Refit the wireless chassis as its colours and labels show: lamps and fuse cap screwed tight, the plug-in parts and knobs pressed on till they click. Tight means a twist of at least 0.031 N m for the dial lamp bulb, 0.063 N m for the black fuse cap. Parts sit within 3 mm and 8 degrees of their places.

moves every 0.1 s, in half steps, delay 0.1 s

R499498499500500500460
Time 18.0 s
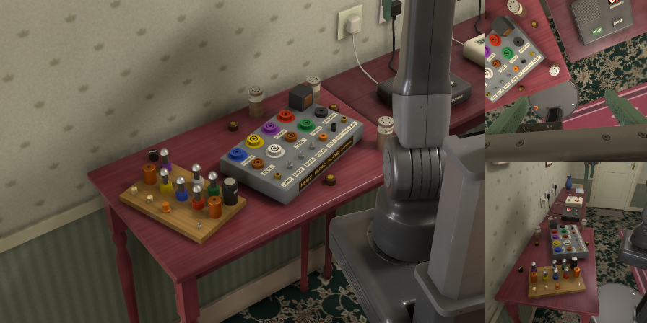C539 R588721646500600500596500528110e574632559

R491502495500498500460
R478508491500492500460
R456516480500488500500
R431524471500486500500
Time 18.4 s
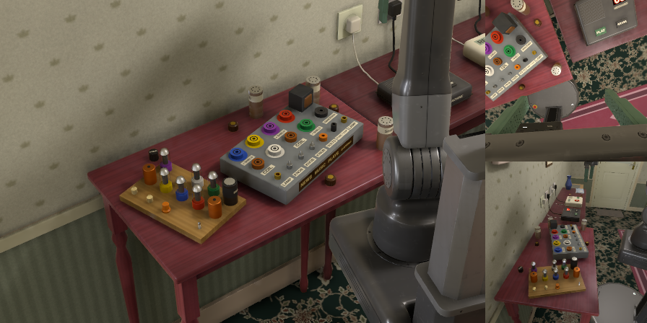C539 R583723644500600500594500533106e573632558

R414530466500490500460
R407532465501496501460
R406534463501500501460
R405534460500500500478
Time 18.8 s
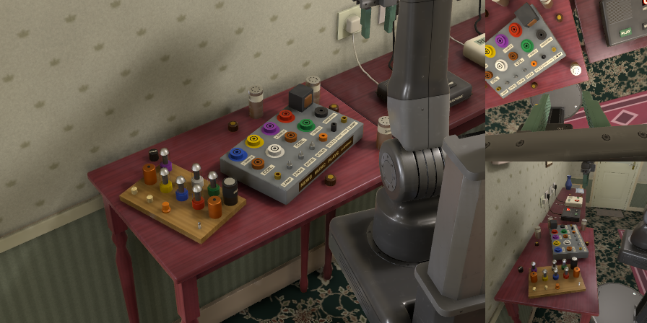C539 R563730636501600500593499537026e569631553

R405534460
R406534463
R406536463
R406536463
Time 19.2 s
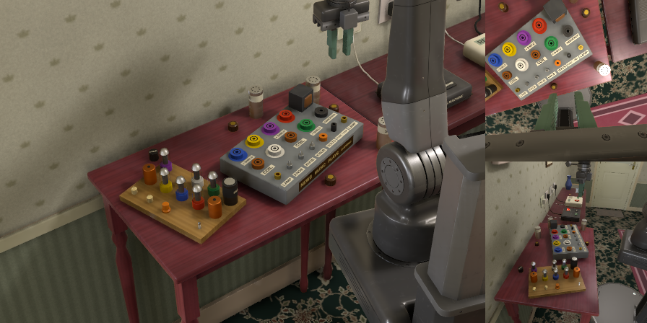C539 R542738628501600500593499537024e565631552

R406534463
R406534463
R406534463
R407534465
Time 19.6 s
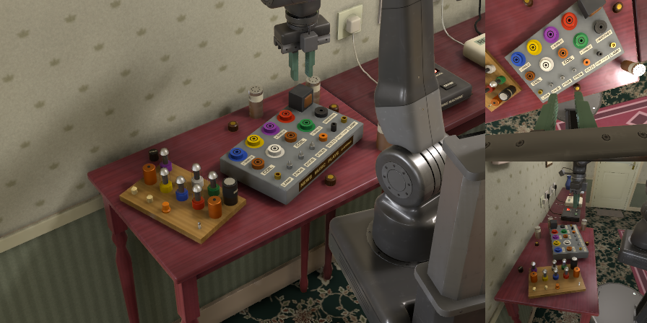C539 R521746619501600500593499537024e557632554

R407534465500496503500
R406534463500490503500
R406536463499488501500
R404536465499486501500
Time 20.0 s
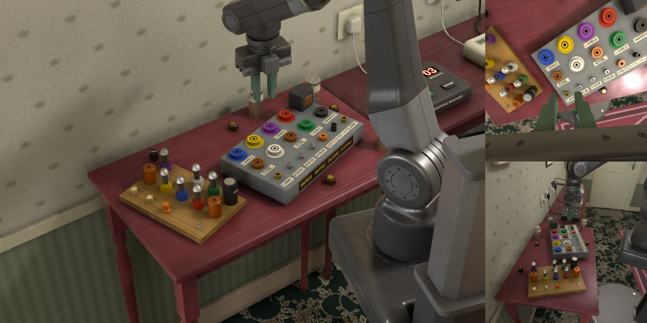C539 R500753611501600500590499543024e545635556

R406534466499486501500
R407534465499486501500
R407534465500486503500
R406534463500486503500
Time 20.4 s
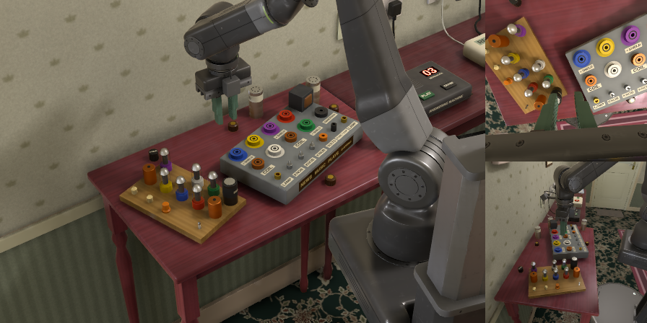C539 R479761603501600500585500552024e531641557

R408534463500484500500
R408536463500484500500
R410538465500486503500
R411540466500486503500
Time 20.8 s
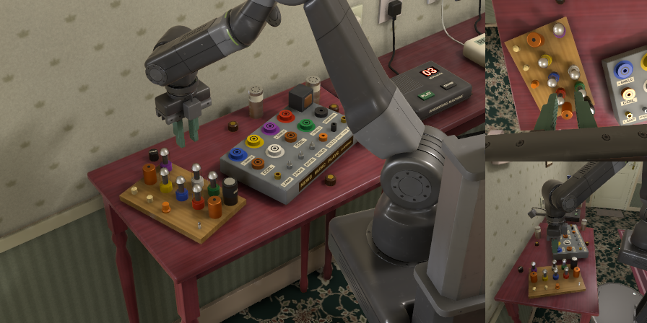C539 R458770595501600500579499562024e515649556

R418542467499486501500
R427544470499486501500
R447540478501488501500
R470530488501488501500
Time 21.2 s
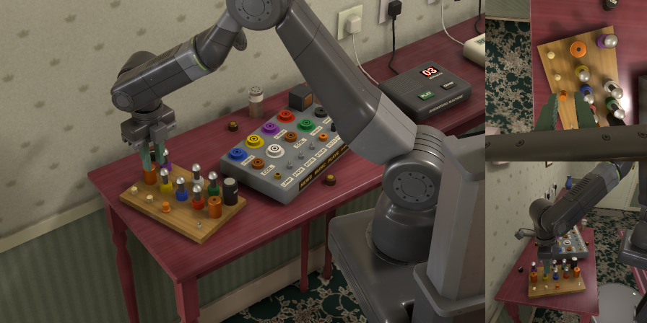C539 R442780588501600500572499570024e503659554

R489516495
R499506499
hold
R503498500
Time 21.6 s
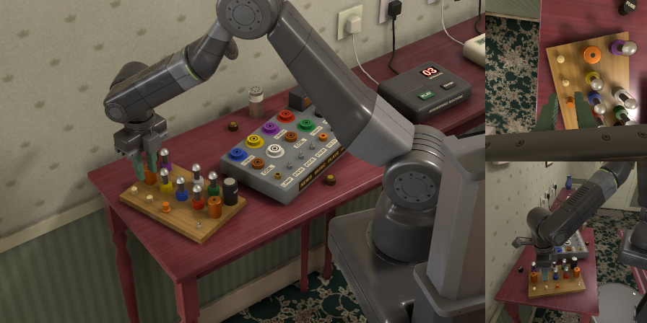C539 R440782588500600500570500572024e500661554

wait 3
R504496498
hold
hold
R503498500500498500500
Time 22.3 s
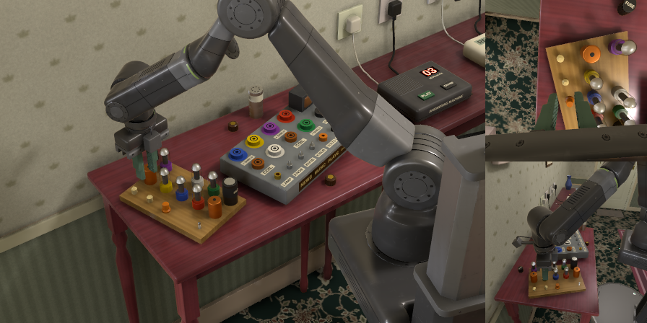C539 R441782588500600500570500572024e501661554

hold
R503502500
R501512499
R501528499
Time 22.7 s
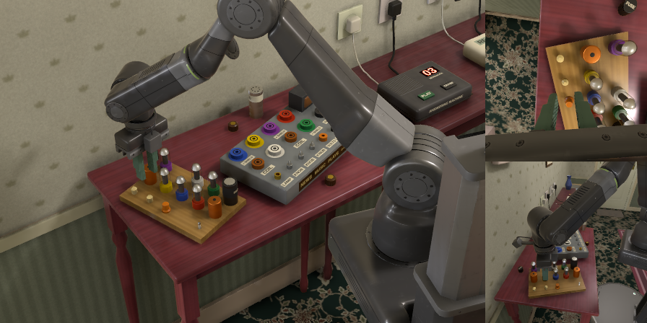C539 R441783588500600500569500572024e500661555

R501548499
R501564499
R503564500
R503552500
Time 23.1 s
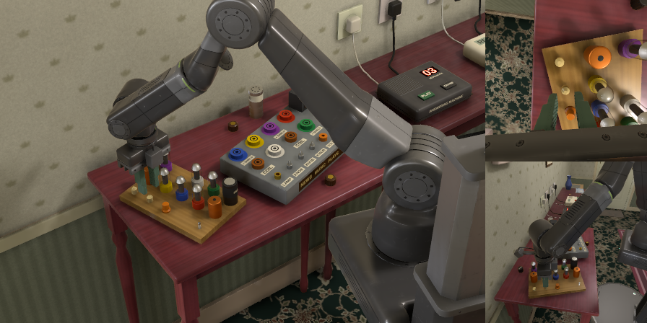C539 R440796588501600500569500572024e494668556

R503534500
R501518499
R501508499
hold
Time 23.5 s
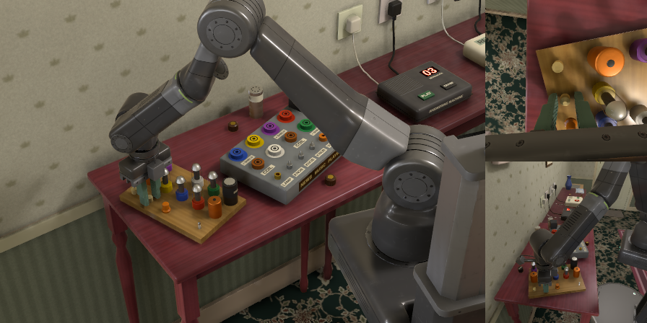C539 R440801588500600500569500572024e492671557

hold
R503496500500500500485
hold
hold
hold
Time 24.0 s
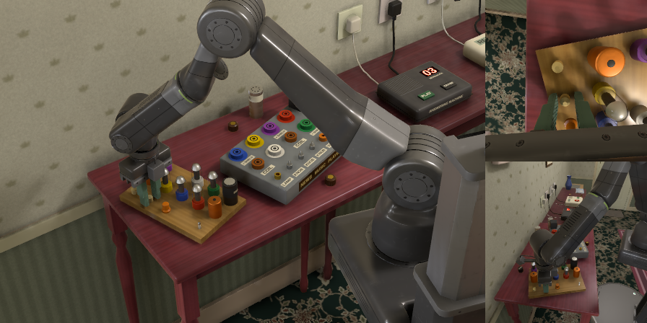C539 R441801588500600500569500572024e492671557

hold
hold
hold
R501500499500500500494
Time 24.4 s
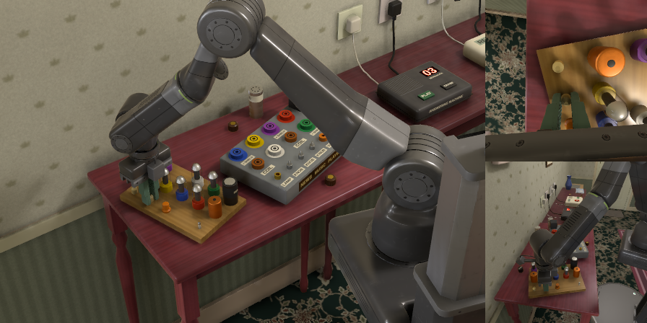C539 R441801588500600500569500572013e492671557

hold
hold
R501484499
R503464500500494500500
R513434501500456500500
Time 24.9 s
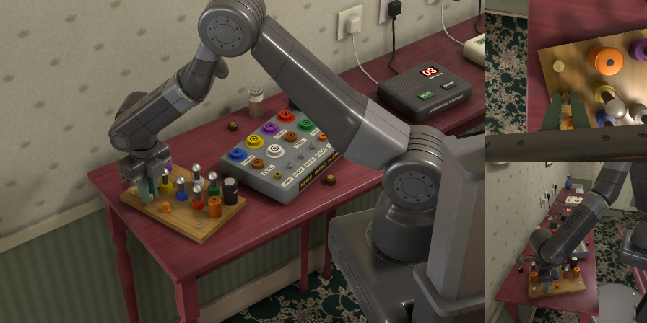C539 R440798588500600500568500574013e493669556

R527414503500416500500
R551414504500400500500
R574430506500396500500
R592452510500396500500
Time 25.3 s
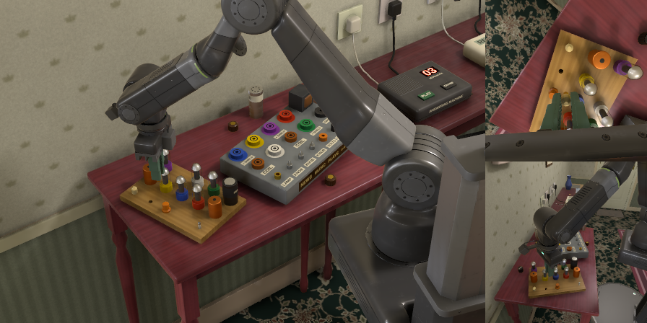C539 R451780589500600500503500600013e507655555

R604470512500396500500
R609488512501396499500
R612500512501396499500
R611506511501394499500
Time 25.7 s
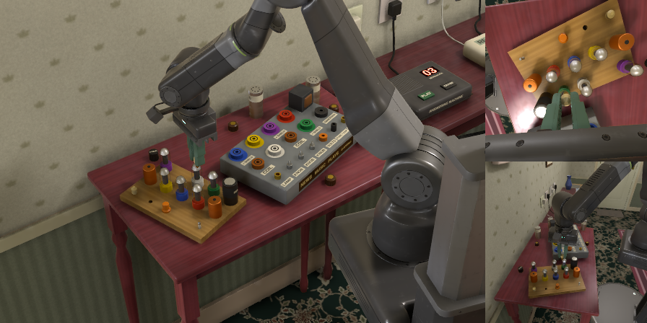C539 R474777592500600500431500573013e521646556

R609510512501394499500
R611514514501396499500
R609518512500396500500
R602524511500396500500
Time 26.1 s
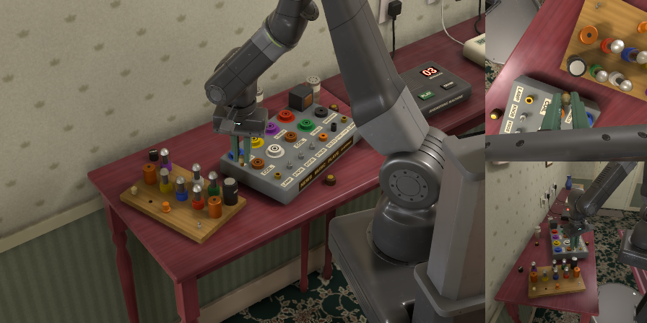C539 R498780595500600500400500501013e530642559

R589528510501398499500
R560526507501406499500
R530522503501422499500
R511514500501456499500
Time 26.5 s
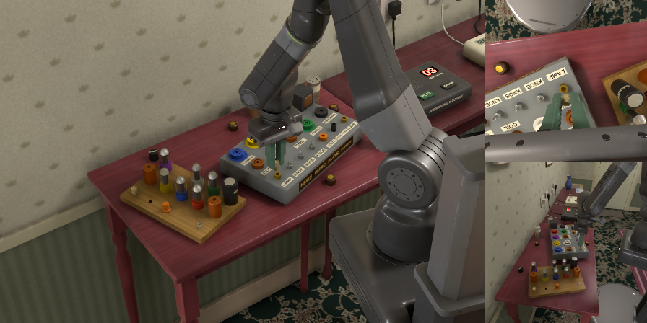C539 R512786597500600500423500437013e531643564

R503504500500486500500
hold
hold
R501500499
R500502497
